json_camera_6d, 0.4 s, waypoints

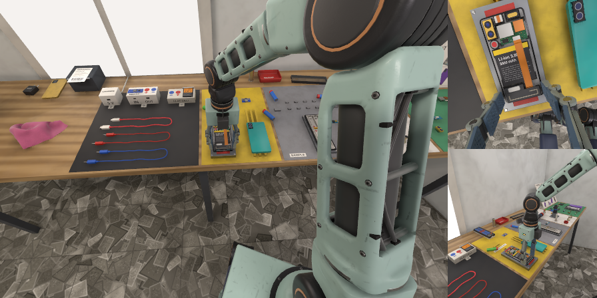R -5 -20 708, 0 60 80, 100 -6 4, 70. Base. Camera 595, 0 -61 -79
{"arm": {"position": [-0.005, -0.020, 0.708], "rotation": [-0.068, -0.799, 0.598, 0.998, -0.056, 0.038], "gripper": 0.070}, "base": [0.000, 0.000, 0.000]}

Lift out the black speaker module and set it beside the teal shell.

{"arm": {"position": [-0.004, -0.020, 0.709], "rotation": [-0.067, -0.799, 0.597, 0.998, -0.056, 0.038], "gripper": 0.047}, "base": [0.000, 0.000, 0.000]}
